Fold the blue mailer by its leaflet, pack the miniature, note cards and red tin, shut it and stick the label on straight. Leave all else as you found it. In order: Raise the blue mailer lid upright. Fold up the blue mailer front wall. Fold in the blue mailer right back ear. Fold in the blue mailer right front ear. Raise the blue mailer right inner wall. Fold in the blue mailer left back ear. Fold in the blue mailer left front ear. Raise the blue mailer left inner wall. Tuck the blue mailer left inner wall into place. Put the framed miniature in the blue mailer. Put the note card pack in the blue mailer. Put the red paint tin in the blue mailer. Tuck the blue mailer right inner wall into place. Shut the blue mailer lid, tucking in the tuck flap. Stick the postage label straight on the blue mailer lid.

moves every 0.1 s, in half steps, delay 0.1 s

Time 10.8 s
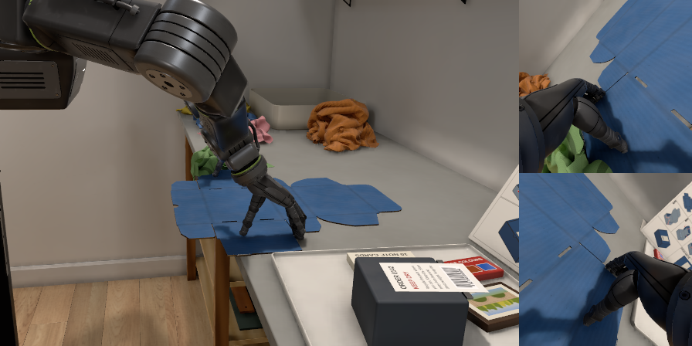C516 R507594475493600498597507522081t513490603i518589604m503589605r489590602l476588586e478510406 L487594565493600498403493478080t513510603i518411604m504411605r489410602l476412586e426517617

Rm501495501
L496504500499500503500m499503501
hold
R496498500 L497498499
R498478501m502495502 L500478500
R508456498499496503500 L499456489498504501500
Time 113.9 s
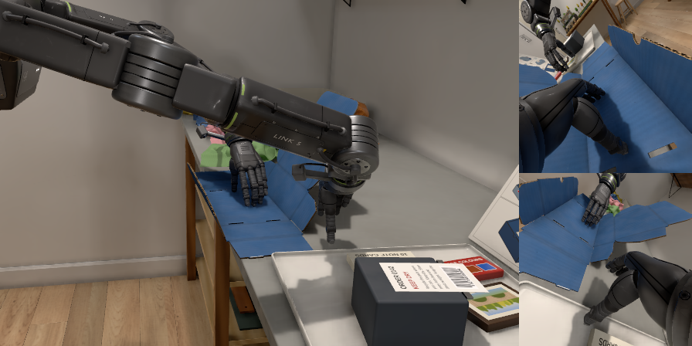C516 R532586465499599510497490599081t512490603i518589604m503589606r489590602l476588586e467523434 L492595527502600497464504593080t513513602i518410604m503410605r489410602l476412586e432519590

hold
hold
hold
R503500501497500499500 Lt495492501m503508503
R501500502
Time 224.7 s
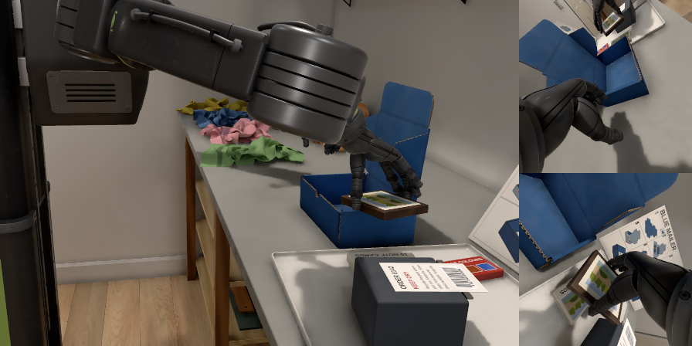C516 R545568453510596476592500539081t510502606i519597601m503595604r488602598l474594581e515510380 L533568539500600500440500580060t513497604i518424605m503424605r489424602l477422591e456517593

R467506607497530499500e578362692
R469504607497526499500e550388694
R474502607e522422676
R479502604e507464644
R483502603e501498615
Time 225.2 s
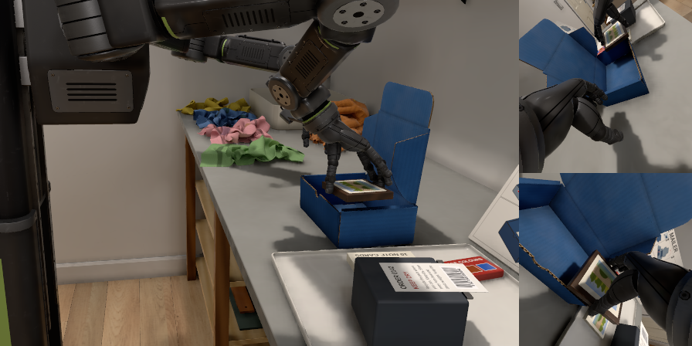C516 R540570477507596473597500524081t510502606i519597601m503595604r488602598l474594581e526488419 L533569539500600500440500580060t513497604i518424605m503424605r489424602l477422591e456517593

R496504598502500499500e497514592
R513506591e495524580
R533510573e495526562
R545512553e496522539
R540524528
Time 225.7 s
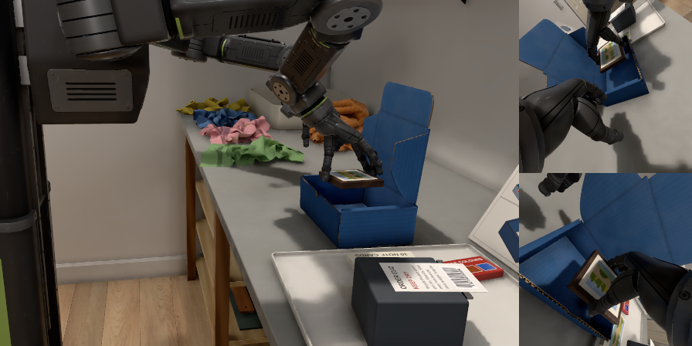C516 R544572496506596473597500524081t510502606i519597601m503595604r488602598l474594581e525492436 L533569539500600500440500580060t513497604i518424605m503424605r489424602l477422591e456517593

R525538512
R510548501
R503554496
R500556496
R501556497
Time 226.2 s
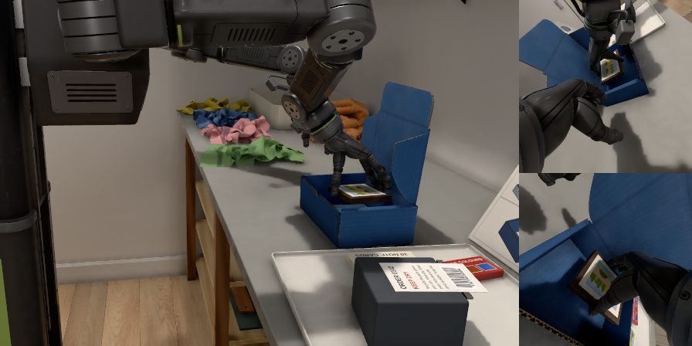C516 R547583498507596473597500524081t510502606i519597601m503595604r488602598l474594581e525500439 L533569539500600500440500580060t513497604i518424605m503424605r489424602l477422591e455517593

R499552498e497536511
R499548498e495532516
R498540496
R499528498
R498518496
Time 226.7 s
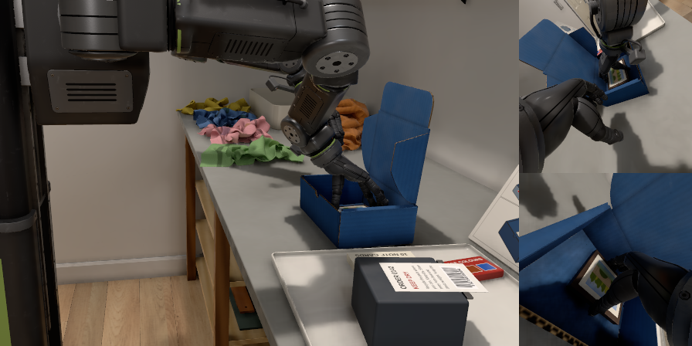C516 R547593498507596473597500524081t510502606i519597601m503595604r488602598l474594581e524507442 L533569539500600500440500580060t513497604i518424605m503424605r489424602l477422591e455517593

hold
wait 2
Rt501511501i500496502m500498501
R498500496t500503500i500499500m500499500
Rt500499500i500501500m500500499r500501500l500501500
R498498496t500498500i500501499m500501499r500502499l500501499
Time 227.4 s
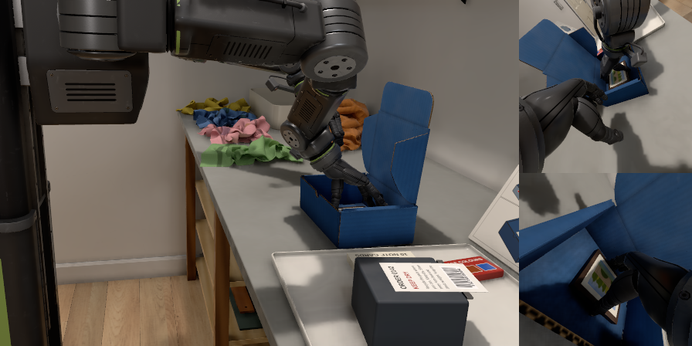C516 R547594498507596473597500524081t509501606i518598600m503596604r488602598l474594581e524507442 L533569539500600500440500580060t513497604i518424605m503424605r489424602l477422591e456517593

Rt500498500i500503498m500502499r500502498l500502498
R499494498t500498499m500502498r500503497l500503497
R499484498t501492497i500502498m500503497r500502498l500503497
R499468498t502489496i500497501m500500499r501496501l501502498
R496436497t502489497i500495503m500497501r501493503l501500500
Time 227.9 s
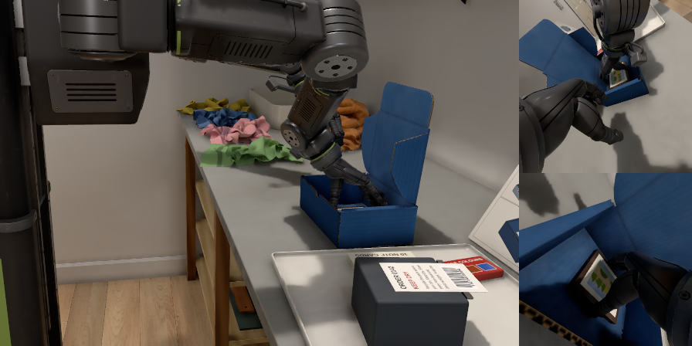C516 R547593498507596473597500524081t510495604i518600598m503599601r488605595l475594581e524506441 L533569539500600500440500580060t513497604i518424605m503424605r489424602l477422591e455517593

R491406496t502493498i499495503m500495502r501492504e505436479
R476394490t501496499i499496502r501494503e503420480 Le504496500
R461400478t501498499l501500500e496408484
R450430441e496416463
R450462402r500499500e501436434
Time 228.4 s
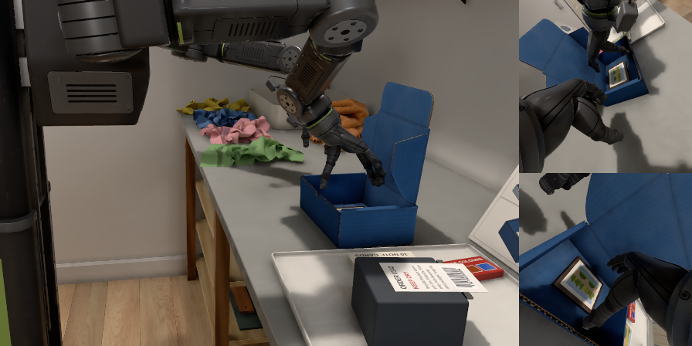C516 R543573496508596474597499524081t512486601i517594602m503595603r490595600l476593582e524488436 L533569539500600500440500580060t513497604i518424605m503424605r489424602l477422591e456516593

R471484370l500499500e498442412
R498492358499498503500e494452396
R520496369500484504500l500499500e490466371
R529496389501466506500e485496349
R532496408502448508500e473524333
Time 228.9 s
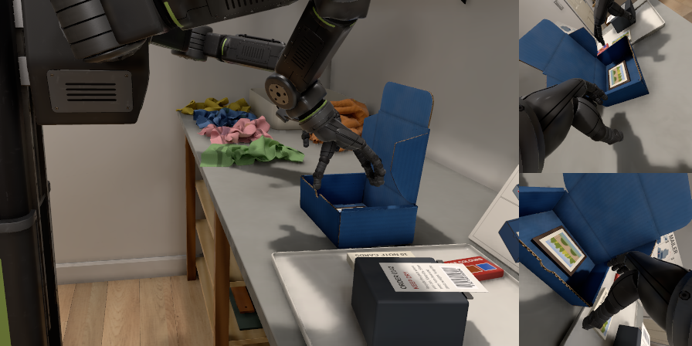C516 R541570469508596475595500530081t513485601i517594602m503594603r490594599l477592582e523480410 L533569539500600500440500580060t513497604i518424605m503424605r489424602l477422591e456516593

R535498417505438509500l500500501e458542325
R536498424507434508500e444550337
R534498427507434510500e437548361
R524500444506432511500e443540394
R514504463507432512500e458530430
